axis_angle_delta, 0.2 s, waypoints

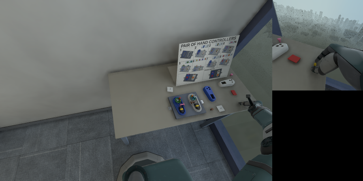R 734 399 20, 7 50 -86, 100 -9 3, 9, tips 15 30 124, 15 64 126, 7 44 75. Base. Head 77 60. Camera -45 238 764, 11 48 -87, 98 -22 0

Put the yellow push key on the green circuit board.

position: 0.0 0.0 -0.2; rotation: -0.60 -0.32 -0.74 0.2; gripper: 0.4; thumb: 0.0 0.2 -0.1; index: 0.1 -0.4 -0.1; middle: -0.1 0.0 0.0
base: -0.1 0.0 0.0
